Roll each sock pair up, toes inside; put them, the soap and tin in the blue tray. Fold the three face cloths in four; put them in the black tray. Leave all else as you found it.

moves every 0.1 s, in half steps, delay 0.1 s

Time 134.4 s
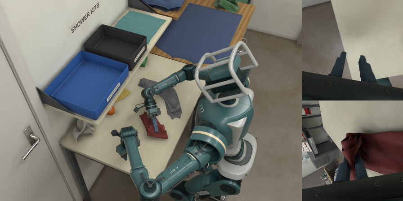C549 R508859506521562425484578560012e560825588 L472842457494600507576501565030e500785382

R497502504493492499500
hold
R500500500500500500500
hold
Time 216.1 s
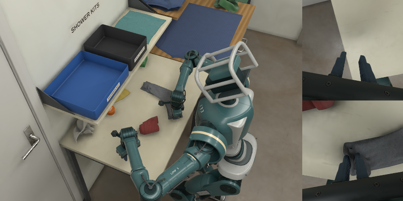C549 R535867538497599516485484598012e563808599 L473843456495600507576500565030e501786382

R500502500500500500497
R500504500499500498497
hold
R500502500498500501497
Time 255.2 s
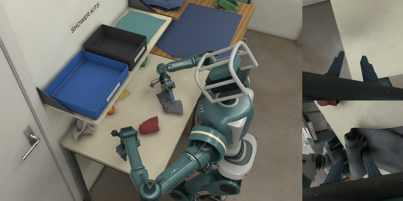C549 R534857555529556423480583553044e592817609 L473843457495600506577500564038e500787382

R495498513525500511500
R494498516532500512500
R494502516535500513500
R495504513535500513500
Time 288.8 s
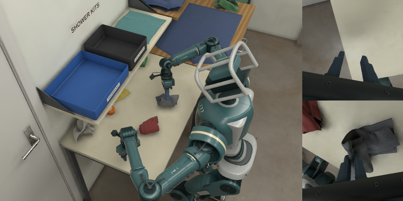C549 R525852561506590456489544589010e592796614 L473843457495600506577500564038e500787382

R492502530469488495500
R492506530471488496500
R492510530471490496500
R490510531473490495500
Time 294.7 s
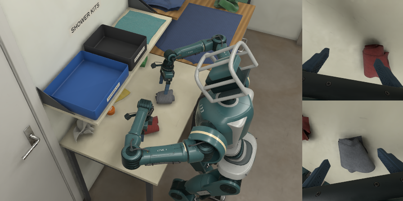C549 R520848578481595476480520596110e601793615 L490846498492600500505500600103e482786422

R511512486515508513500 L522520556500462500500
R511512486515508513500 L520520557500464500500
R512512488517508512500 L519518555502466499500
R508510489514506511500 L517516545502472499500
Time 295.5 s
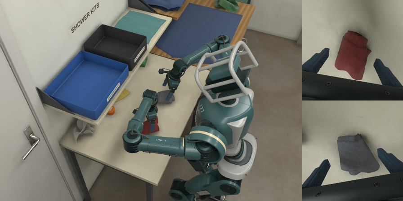C549 R523852574466594495487501599110e606794615 L497852516493600497465500594103e482790445

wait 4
L499500498
hold
hold
hold
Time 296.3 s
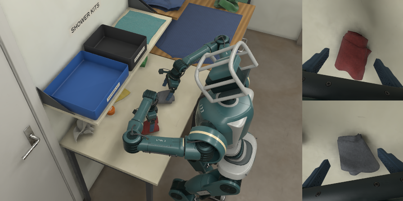C549 R523852574466594495487501599110e606794615 L497852516493600497466500594103e482791445

R497508499502500499500 L501508502500500500506
R496520500 L501520502
R491532500 L502534504
R489540501e484506499 L501542506
R487542501 L502544508502498499500
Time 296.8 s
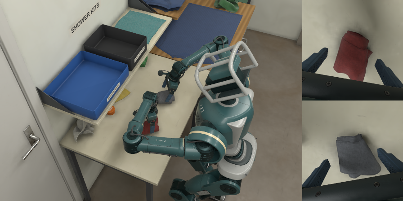C549 R522856573466594496487500599110e604795615 L497856516493600497466500594109e482793445

R487540501500502500500 L501544506
R489534501 L502536504500500500500
R493526499 L502526504
R496514500
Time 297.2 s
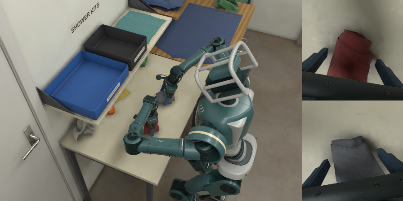C549 R520864574467594496488500599110e601797615 L497865517494600498465500594109e482798447

L500504500
L500500500
hold
R500500500500500500460 L500500500500500500460
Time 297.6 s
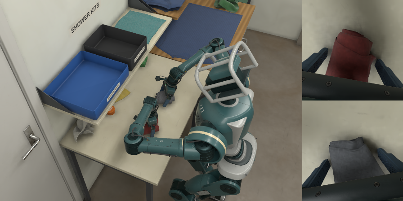C549 R519866574466594496488500599110e600798615 L497866518494600498465500594109e483798447

R500500500500500500460 L500500500500500500460
R500500500500500500460 L500500500500500500460
R502500499500500500460 L500500500500500500460
R502500499500500500490 L500500500500500500460
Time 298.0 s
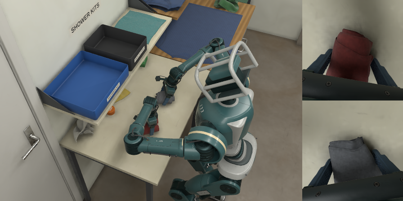C549 R519866574466594496488500599083e600798615 L497866518494600498465500594082e483798447

R500500500500500500490 L500500500500500500463
R500500500500500500490
R500500500500500500490
R500500500500500500490
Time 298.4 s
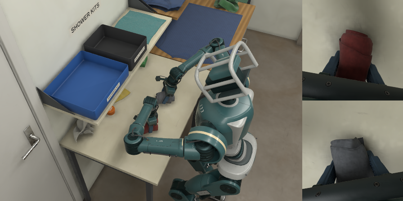C549 R519866573466594496488500599060e600798615 L497866518494600498465500594046e483798447

R500500500500500500490 L500500500500500500497
R500500500500500500490
R500500500500500500490
hold
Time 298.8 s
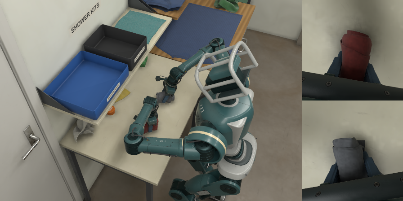C549 R519866573466594496488500599041e600798615 L497866518494600498465500594039e483798447

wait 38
R500500500500500500490 L500500500500500500490
R500500500500500500490 L500500500500500500490
R500500500500500500490
L500500500500500500503
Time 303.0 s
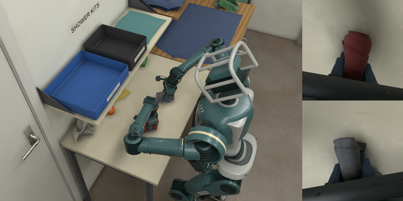C549 R519866573466594496488500599031e600798615 L497866518494600498465500594030e483798447

hold
hold
L500502500500500500497
R498502501500500500503
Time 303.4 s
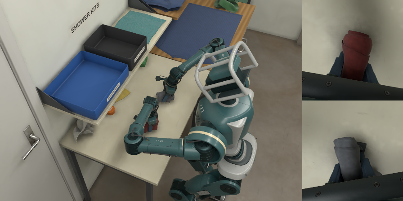C549 R519866573466594496488500599031e600798615 L497866518494600498465500594033e483798447

L500502500500500500490
R500500500
R500500500500500500497 L500500500500500500508
hold
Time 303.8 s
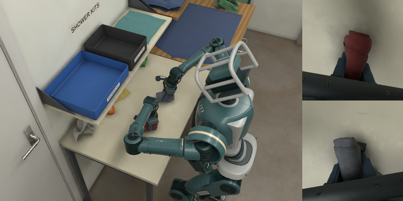C549 R519866574466594496488500599034e600798615 L497866518493600498465500594025e483798447

R500500500
R502492499 L499494498
R502482499 L500482496
R502466499 L501466493
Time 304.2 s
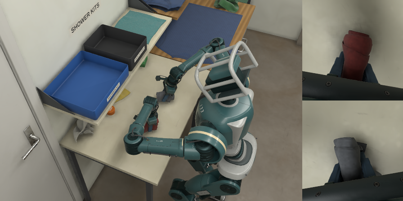C549 R519865573466594496488500599032e600798615 L497866517494600498465500594033e483798447

R504454498501498502500 L502452490
R505448497 L500446487500502500500e495464485
R505448496500502500500 L499446483499506498500
R505448496500504500500 L498450481499510498500
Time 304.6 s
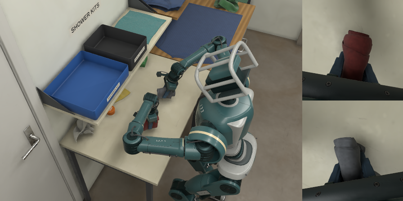C549 R520855573466594496487500599032e602795615 L497855515493600498466500594033e482793445

R506450495501506497500 L496450478500514500500
R506450495502506499500 L495450476500516500500
R507452492500506500500 L495450476500516500500
R506460495500506500500 L497458479500512500500
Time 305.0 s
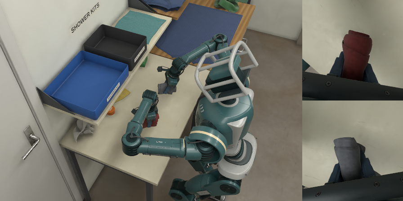C549 R521846572466594498491499600032e602792615 L497846511494600499475500597033e481787439

R503468496 L497470484500510500500
R501482497 L498482490
hold
hold
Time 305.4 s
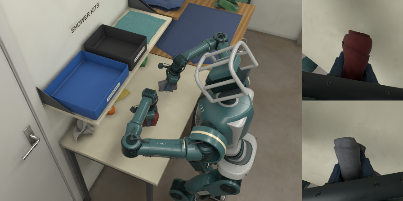C549 R522839571466594499494499600032e602790615 L496839507493600499482499598033e481783435

R500500500
hold
L500500500
R500498500 L500498500
R500490500e500484500 L500490500e501488502
R500478500e500472500 L500478500e501476502
R500466500e500466500 L500466500e501466502
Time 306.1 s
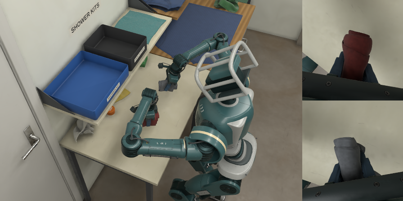C549 R522838571466594498494499600032e602788615 L496838507493600499482500598033e481783435

R500458500e500464500 L500456500e500460500
R500450500e500458500 L500450500e500456500
R500452500e500454500 L500452500e500454500
R500454500e500454500 L500454500e501454502
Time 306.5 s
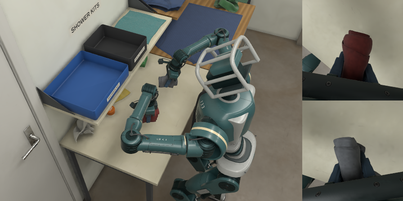C549 R522830571466594498494499600032e602780615 L496830507493600499482500598033e481774435

R500460500e500460500 L500458500e501460502
R500466500e500466500 L500466500e500466500
R500468500e500466500 L500468500e500468500
R500464500e500466500 L500466500e500466500
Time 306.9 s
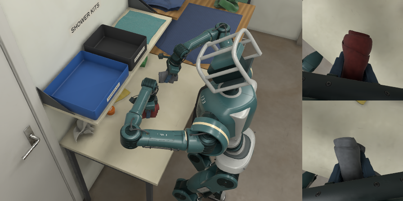C549 R522820571466594498494499600032e602772615 L496820507493600499482500598033e481766435

R500466500e500466500 L500466500e500466500
R500466500e500466500 L500466500e500466500
R500468500e500466500 L500470500e500468500
R500468500e500468500 L500468500e500468500
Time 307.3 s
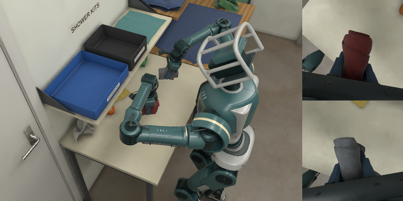C549 R522814571466594498494499600032e602764615 L496814507493600499482500598033e481758435

R500470500e500470500 L500470500e500468500
R500468500e500468500 L500468500e500468500
R500468500e500468500 L500468500e500468500
R500468500e500468500 L500468500e500468500
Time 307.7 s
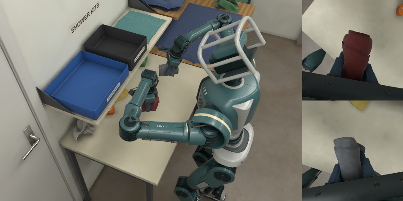C549 R522806571466594498494499600032e602758615 L496806507493600499482500598033e481751435

R500468500e500468500 L500468500e500468500
R500468500e500468500 L500468500e500468500
R500468500e500468500 L500468500e500468500
R500470500e500468500 L500470500e500468500
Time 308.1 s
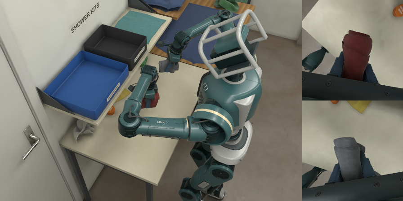C549 R522799571466594498494499600032e602751615 L496799507493600499482500598033e481745435

R500474500e500470500 L500474500e498470501
R500482500e501474502 L500482500e499476503
R500492500 L500492500
hold
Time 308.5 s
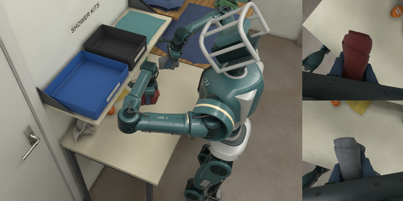C549 R522794571466594498494499600032e602744615 L496794507493600499482500598033e481738435

hold
hold
hold
hold
B500501500
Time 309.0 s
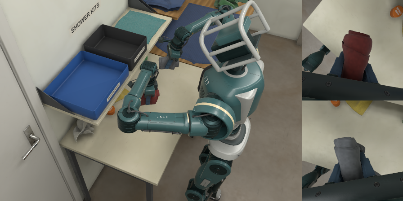C549 R522794571466594498494499600032e602744615 L496794507493600499482500598033e481738435

B501503500
B502504500
B503506500
B503507500
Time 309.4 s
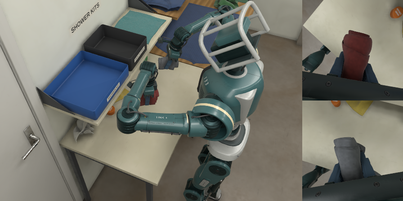C549 R521794570466594498494499600032e601744615 L495794506493600499482500598033e480738434

B504508500
B504509500
B504509500
B504509500
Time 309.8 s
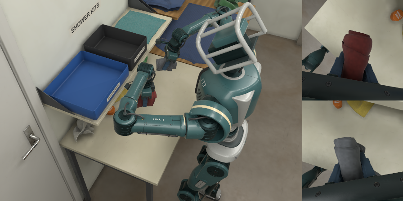C549 R518794567466594498494499600032e599744612 L492794504493600499482500598033e477738432

B504509500
B504509500
B504508500
B503507500
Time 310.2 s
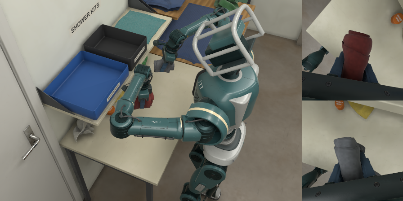C549 R515794565466594498494499600032e595744609 L489794501493600499482500598033e474738429

B502506500
B502505500
hold
B501501500
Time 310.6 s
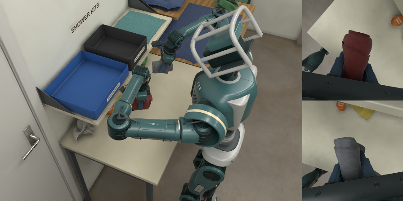C549 R513794563466594499494499600032e593744607 L487794499493600499482500598033e472738427

hold
hold
hold
R499492498 L496482495500502500500
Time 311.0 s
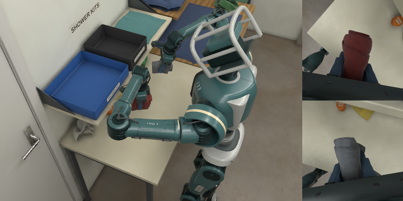C549 R513794563466594498494499600032e593744607 L487794499493600499482500598033e472738427

R499482498 L490464489500506500500
R499470494500502500500 L483440483500510500500
R498462492 L481426478500512500500
R498460492500502500500 L478418477500512500500
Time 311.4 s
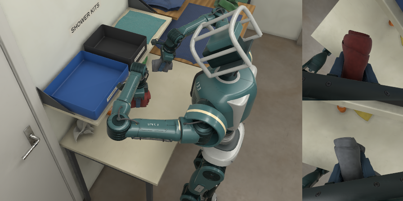C549 R513789562466594499495499600032e592743607 L485785497493600500487500599033e472735424

R498460492 L476418478498512501500
R496458491499502498500 L468422479498512501500
R494458492499504498500 L459428479499512503500
R492456488 L446436479500514504500e511462473
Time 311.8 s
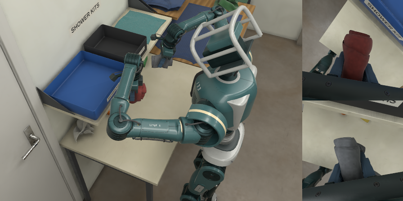C549 R512781561466594499496500600032e590740607 L480770492493600500495500600033e473728419

R492456488500502500500 L435444479501514506500e515454475
R491456486500504500500 L429448480501514506500
R490458487 L428452483501514506500
R487458486500504500500 L422462490499514507500
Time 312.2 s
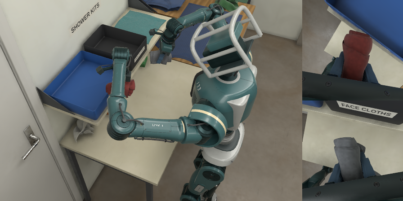C549 R510771557466594500499500600032e585736606 L465756487489599501507500600033e476721415

R486458484 L416474499499512507500
R485462483501502502500 L415490511501510506500
R483464483501502502500e475472489 L414502518502508508500
R483464482e473476489 L413510523502508508500
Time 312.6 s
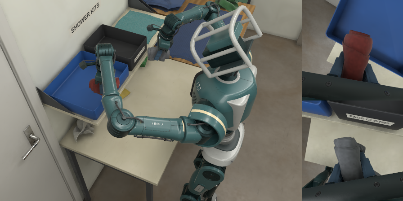C549 R507762554465594500500500600032e579732604 L448751488485599502515500599033e476720417

R483464482500502500500e473478489 L413510523502506508500
R484466481500504500500 L413512523502506508500
R483466482 L413516523502508508500
R479468479499502503500 L421528524501506506500
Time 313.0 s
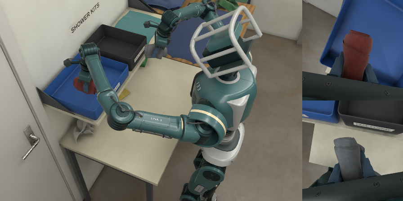C549 R504755550465594501503500600032e573727602 L429753492480598504520500598033e475721426

R476470476499502503500 L427540523501504506500
R472474473 L437556525501504506500
R470478474500502500500 L447564523502504508500
R475482479 L460558519
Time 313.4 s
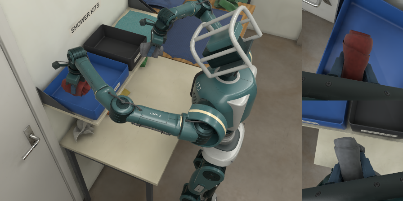C549 R499749546464593501504500600032e566723598 L416760496478597505523500597033e475725437

R482488484500502500500 L471544514
R492494493 L486522509
R499498498 L495508504501500502500
hold
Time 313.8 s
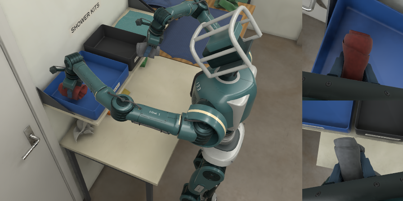C549 R495747542465593502505500600032e561720595 L409770499475597506524500597033e475730443

hold
hold
L500500500
R500500500
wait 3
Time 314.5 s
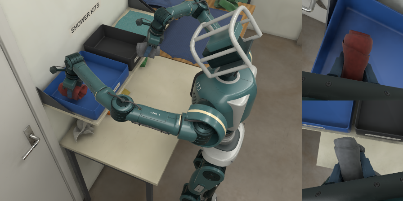C549 R495746542464593501505500600032e561720595 L409770499475597506524500597033e475730442

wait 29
L500506500
L499512503
L498520505
L497526508499500498500
L496530506
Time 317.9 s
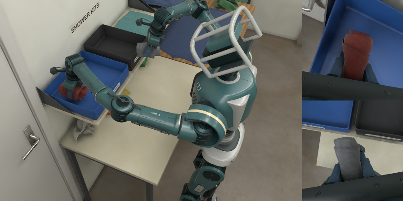C549 R495746542464593501505500600032e561720595 L409771499475597506524500597033e474731443

L496528506
L498522505
L498516505
L499510503
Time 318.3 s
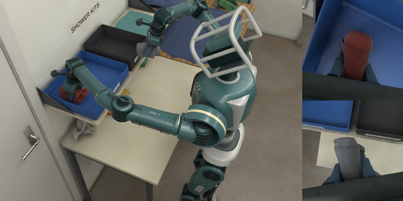C549 R495746542464593501505500600032e561720595 L408778500476597506524500597033e475734445

hold
hold
hold
hold
L500500500501500497540
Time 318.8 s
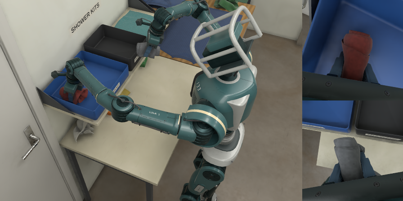C549 R495746542464593501505500600032e561720595 L408779501476597506524500597033e475734445

L500500500501500497540
L500502500500500500540
L500500500500500500532
L500500500500500500500
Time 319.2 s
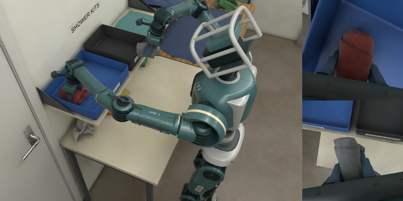C549 R495747542464593501505500600032e561720595 L408779501477597506524500597056e475734446

hold
hold
hold
hold
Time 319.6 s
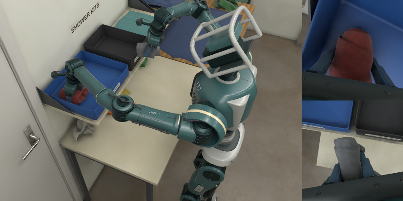C549 R495746542464593501505500600032e561720595 L408779501477597506524500597079e475734446

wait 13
L500486500
L500470500
L502452499501500502500
L504444498
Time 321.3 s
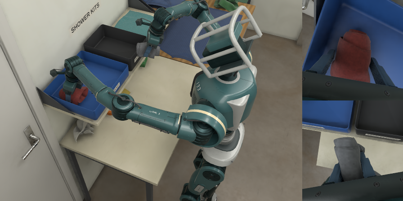C549 R495746542464593501505500600032e561720595 L408775501476597506524500597079e475733446

L506436493499500503500
L509440491500500504500
L509450491
L507466492502500504500
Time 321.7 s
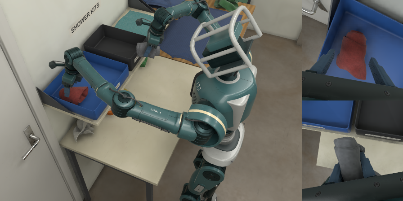C549 R495746542464593501505500600032e561720595 L410762500474596506524500597079e476727445

L505482496
hold
hold
hold
hold
